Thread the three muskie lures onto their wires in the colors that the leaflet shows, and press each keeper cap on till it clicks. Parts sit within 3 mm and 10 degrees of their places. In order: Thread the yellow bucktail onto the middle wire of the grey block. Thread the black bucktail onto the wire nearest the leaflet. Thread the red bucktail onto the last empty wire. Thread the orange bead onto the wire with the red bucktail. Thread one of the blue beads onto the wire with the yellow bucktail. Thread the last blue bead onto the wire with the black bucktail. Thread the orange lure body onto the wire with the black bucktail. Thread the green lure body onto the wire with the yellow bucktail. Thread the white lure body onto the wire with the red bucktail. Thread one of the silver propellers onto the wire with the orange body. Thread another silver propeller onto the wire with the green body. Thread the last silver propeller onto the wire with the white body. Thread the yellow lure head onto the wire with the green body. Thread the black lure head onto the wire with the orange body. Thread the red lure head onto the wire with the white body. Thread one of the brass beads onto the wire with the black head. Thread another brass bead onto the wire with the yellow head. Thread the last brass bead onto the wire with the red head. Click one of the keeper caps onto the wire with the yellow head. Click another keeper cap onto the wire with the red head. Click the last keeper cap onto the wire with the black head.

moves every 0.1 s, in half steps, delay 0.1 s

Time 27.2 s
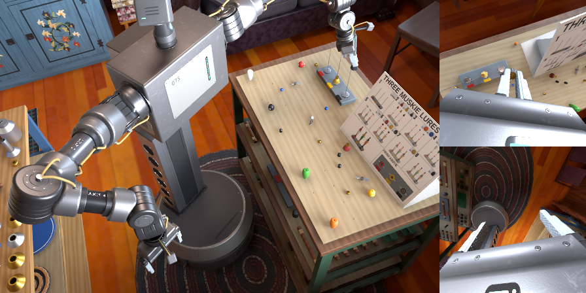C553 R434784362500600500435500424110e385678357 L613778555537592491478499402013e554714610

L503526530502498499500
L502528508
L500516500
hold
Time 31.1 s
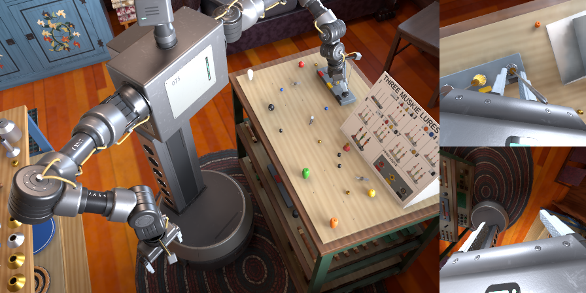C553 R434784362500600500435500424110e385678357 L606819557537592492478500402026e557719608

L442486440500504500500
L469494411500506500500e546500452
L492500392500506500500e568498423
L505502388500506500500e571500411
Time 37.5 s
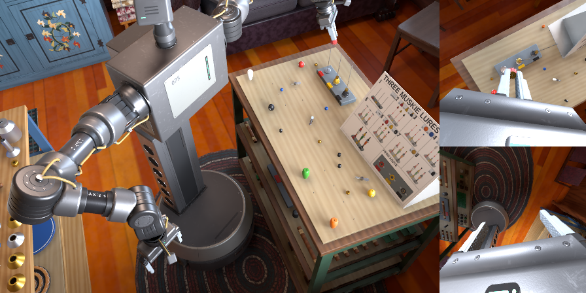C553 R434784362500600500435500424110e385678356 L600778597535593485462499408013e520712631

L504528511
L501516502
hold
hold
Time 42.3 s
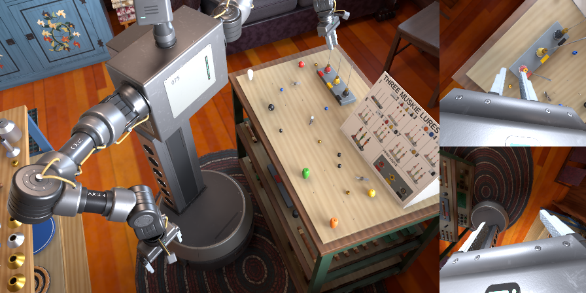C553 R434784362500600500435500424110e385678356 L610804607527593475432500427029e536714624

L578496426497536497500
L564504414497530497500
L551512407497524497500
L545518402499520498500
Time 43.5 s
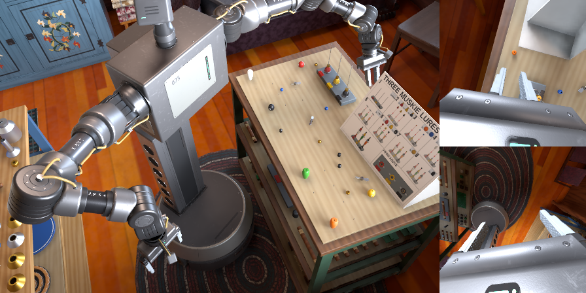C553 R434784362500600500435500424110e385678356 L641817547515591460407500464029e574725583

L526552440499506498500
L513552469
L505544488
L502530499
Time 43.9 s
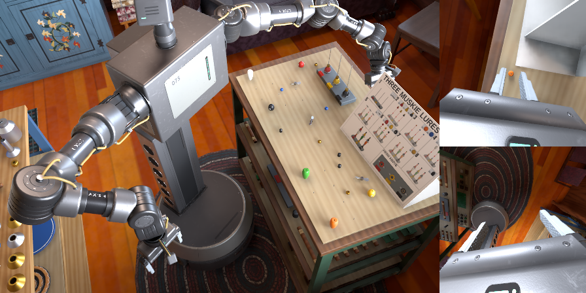C553 R434784362500600500435500424110e385678356 L645828539514590460406500467029e577733571

L500514500
L500504500
L500500500
hold
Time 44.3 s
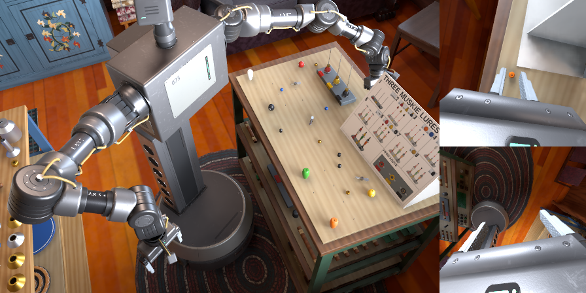C553 R434784362500600500435500424110e385678356 L645829539515590460406500467029e577735570

hold
L500514500
L498530499
L498536499
L499532498
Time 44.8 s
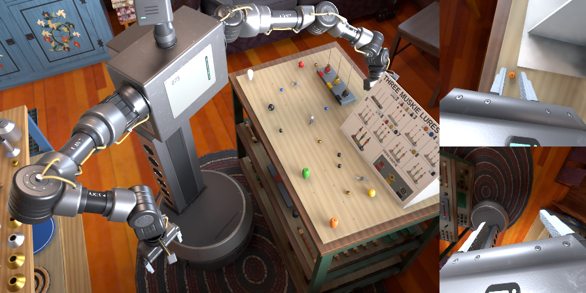C553 R434784362500600500435500424110e385678356 L645833539514590460406500467029e577738567

L500522500
L500512500
hold
hold
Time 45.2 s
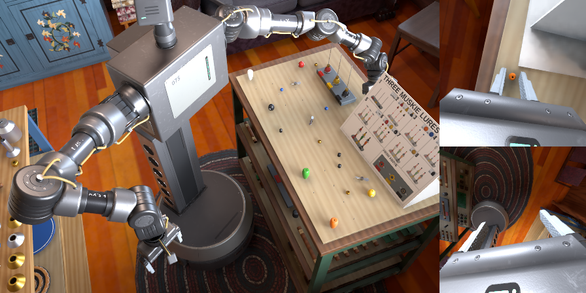C553 R434784362500600500435500424110e385678356 L645837539515590460406500466029e577741565

hold
L499500498500502500484
hold
hold
hold
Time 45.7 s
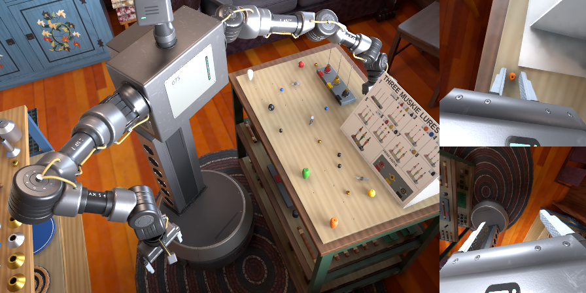C553 R434784362500600500435500424110e385678356 L645837538514590460405500467016e577741565

hold
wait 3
L500492500
L500484500
L499470504500498500500
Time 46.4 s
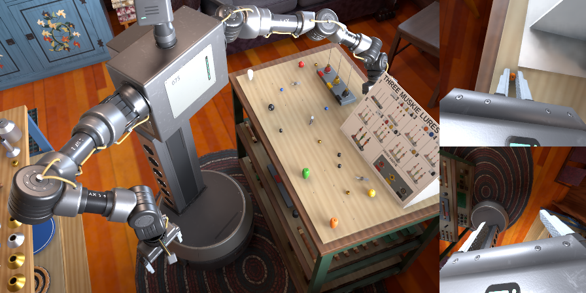C553 R434784362500600500435500424110e385678356 L645835538514590459406500467015e577740566

L497460511500496500500
L493442533500490500500
L486430558500482500500
L482428579498476501500
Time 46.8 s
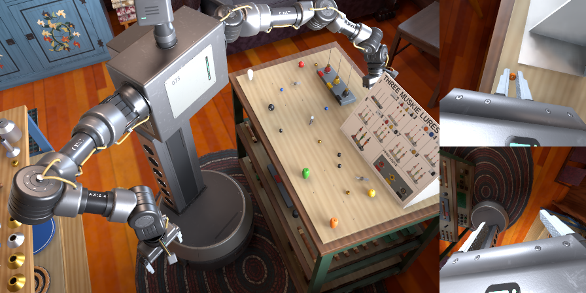C553 R434784362500600500435500424110e385678356 L644825545518590461408501460015e575730578

L479432588498474501500
L473438590501472502500
L471438588501470502500
L465440584500470500500
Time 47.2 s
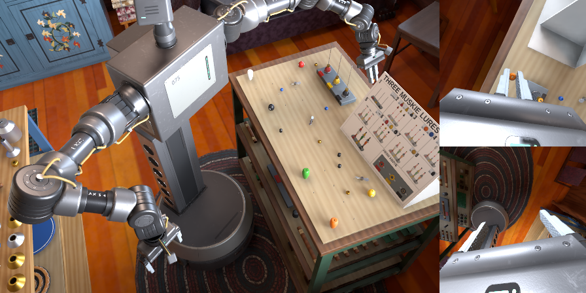C553 R434784362500600500435500424110e385678356 L639811563525590465418500443015e565721598

L459438584500470500500
L451438580498470501500
L446440577498470501500
L438444569500470500500
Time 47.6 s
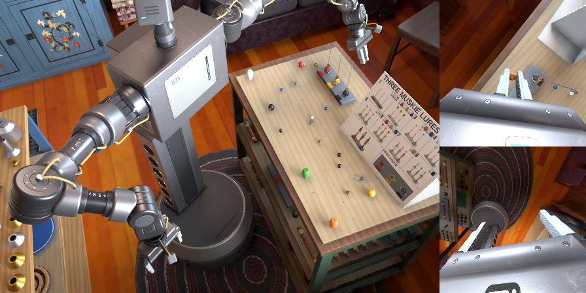C553 R434784362500600500435500424110e385678356 L629799580532590471433500426015e550715614

L429446561501470502500e413486564
L420448554501472502500e409492557
L414452547500472500500
L415456545500472500500
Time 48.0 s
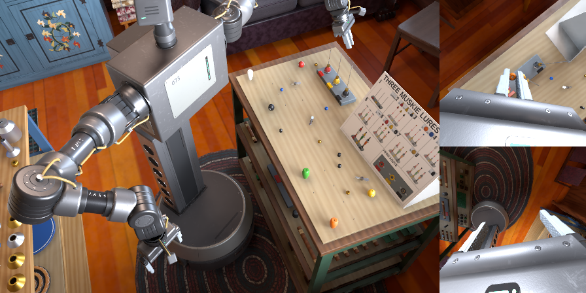C553 R434784362500600500435500424110e385678356 L613788592538590479450501413015e530712627

L421466541501476502500
L446494527499484502500
L474522512498492501500
L495528504e494510502
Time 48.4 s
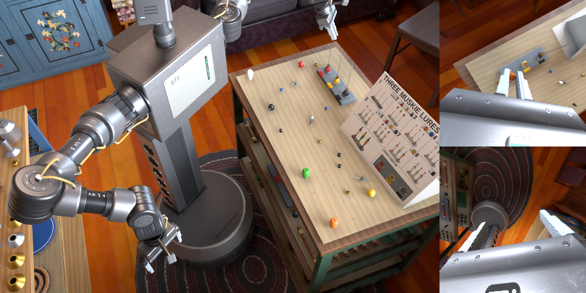C553 R434784362500600500435500424110e385678356 L601786598540590484462500408015e518711632

L501518502e501510498
L500506500501500502500
hold
L499498498
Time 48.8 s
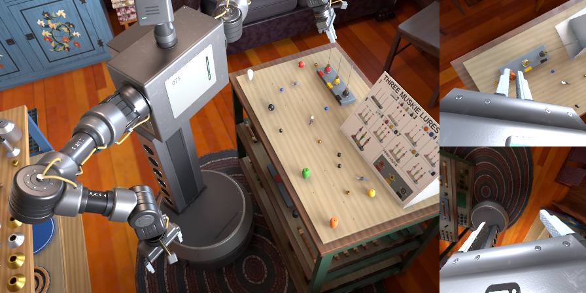C553 R434784362500600500435500424110e385678356 L601788599540590484462500408015e518712632

hold
hold
hold
hold
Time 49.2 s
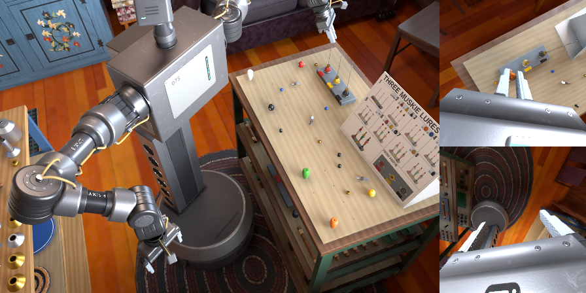C553 R434784362500600500435500424110e385678356 L601788599539590484462500408015e518712632

L500502500
L500506500
L500508500
L500510500
L500510500
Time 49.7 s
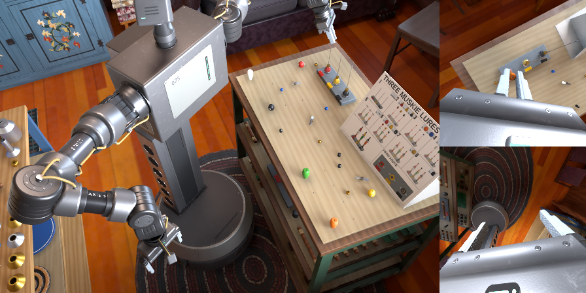C553 R434784362500600500435500424110e385678356 L601789599539590484462500408015e518712632

hold
hold
hold
L500514500
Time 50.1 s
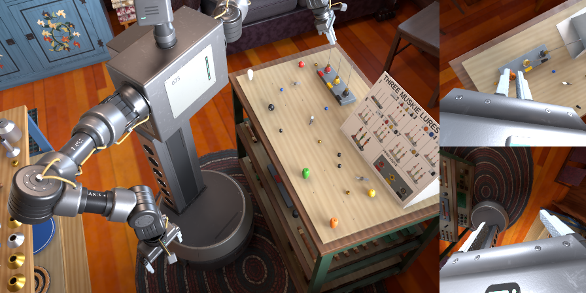C553 R434784362500600500435500424110e385678356 L601790599539590484462500408015e518712632

L500532500
L500554500
Re502500499 L500570500e510522497
L500578500
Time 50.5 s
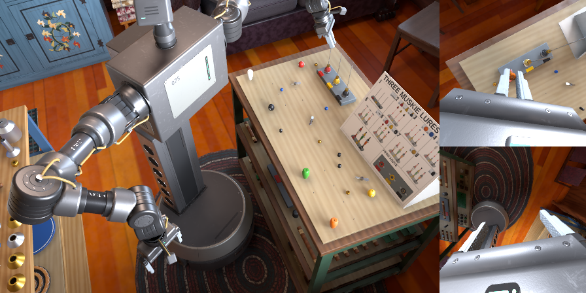C553 R434784362500600500435500424110e385678356 L601800599539590484462500408015e520715631

L500578500
L499576502501500498500
L500570500
L500552500e517516493
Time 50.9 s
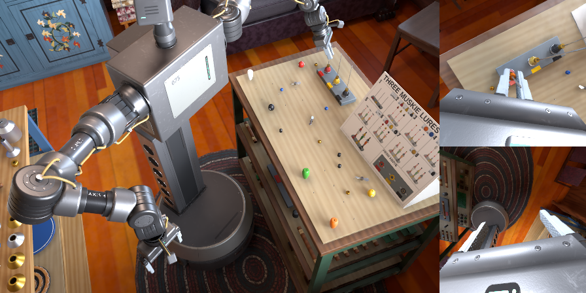C553 R434784362500600500435500424110e385678356 L601814599540590484462501408015e526718629

L500534500
L499518502
L500510500500500500514
hold
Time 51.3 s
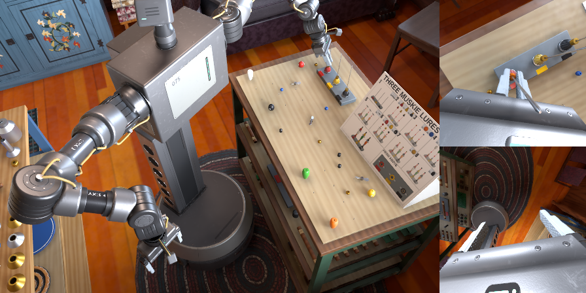C553 R434784362500600500435500424110e384679357 L601821599540590484462501408014e527720628

hold
hold
hold
hold
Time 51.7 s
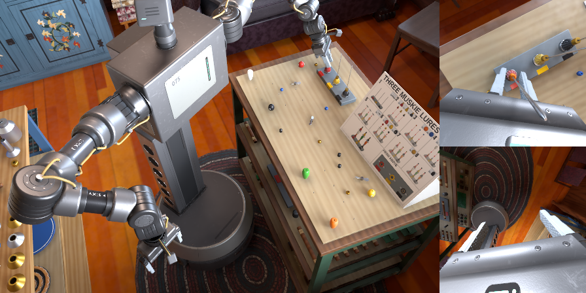C553 R434784362500600500435500424110e385679357 L601821599540590484462501408029e528720628

L500492500
L498486501
L491478505
L476470510500498500500
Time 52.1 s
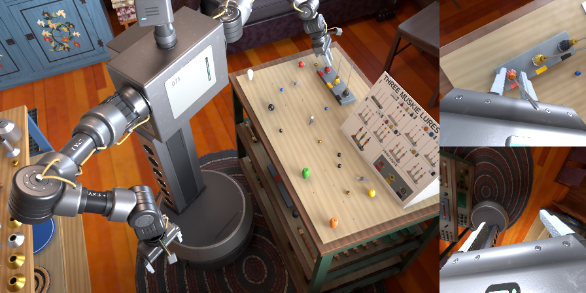C553 R434784362500600500435500424110e385679357 L601819599540590484462501408029e526719629

L446466521500490500500e430490525
L420468531500482500500e410490527
L409480532498472501500e405490525
L415490528498466501500e414494518
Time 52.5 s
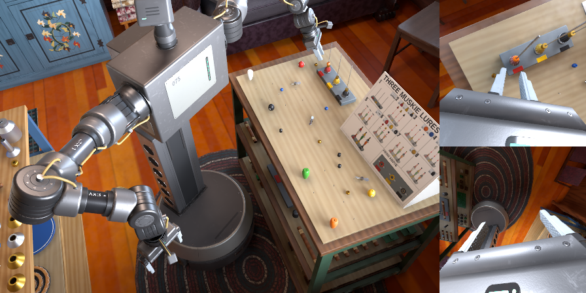C553 R434784362500600500435500424110e385678356 L587812605542590489474500404029e509717634

L423502515500462500500
L432508502500462500500
L439512485500462500500
L440514474498462501500
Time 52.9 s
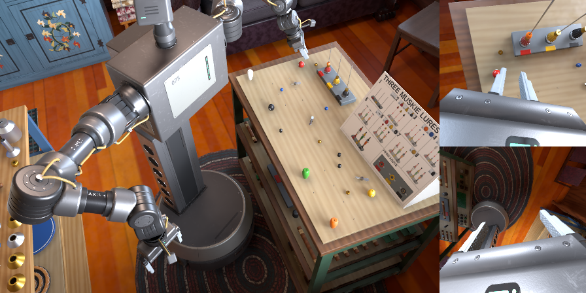C553 R434784362500600500435500424110e385678356 L570814605544590502504500400029e498717636

L443516465498462501500e494516500
L447518458500462500500e517520495
L451520448501462502500e548518494
L453524443501462502500
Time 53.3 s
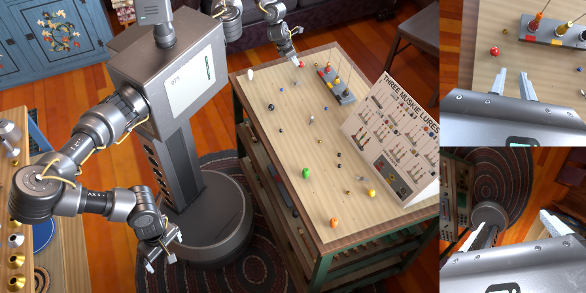C553 R434784362500600500435500424110e385678356 L559818596541590513532500405029e500721635

L455522443501462502500
L456522444500464500500
L466518456500472500500
L476514470501480502500
